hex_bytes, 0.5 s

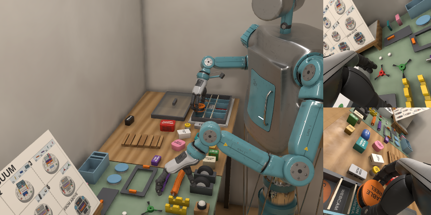R 164 806 1702, -1 100 0, -57 0 -82, 53, tips 15 11 124, 24 78 125, 6 79 125. L 26 762 992, 0 100 0, 98 0 21, 96, tips 15 12 123, 21 -106 124, 4 -106 125. Base. Camera 1668, -1 43 90, 100 3 0

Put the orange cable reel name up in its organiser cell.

BC669B8547FF7EB4479B6800800800800800800800800800800800800800800800000800800800800800800800800800800800800
